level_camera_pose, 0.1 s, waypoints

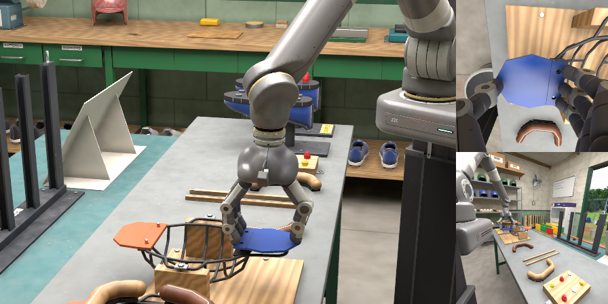R 72 607 1331, -2 100 0, -98 -2 21, 89, tips 0 -59 176, 30 54 178, 0 53 178, -30 53 178. Base. Camera 746, 0 32 95, 100 0 0
R518652583498600500402498521089t500500500i500500500m500500500r500500500 B500500500

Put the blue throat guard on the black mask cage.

R518655583498600500402498521075t500515500i500492500m500492500r500492500 B501500500
